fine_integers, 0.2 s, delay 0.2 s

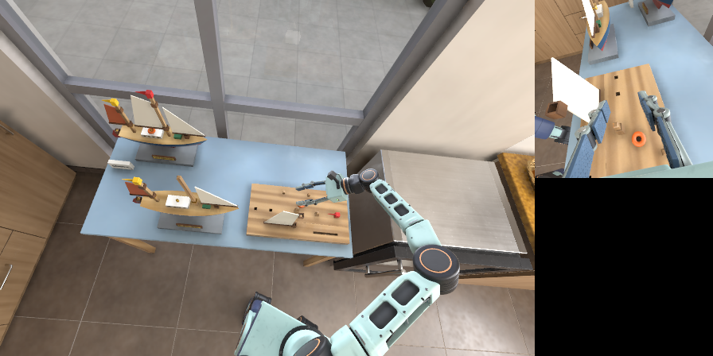R 523 194 136, -33 69 -64, 90 43 0, 54. Base. Camera 102 232 1076, 41 12 -91, 45 -89 8
52262,19376,13636,-12483,-19801,-5834,5361,0,0,0

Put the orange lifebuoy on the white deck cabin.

54868,14915,7839,-12483,-19801,-5833,5361,5,-20,0
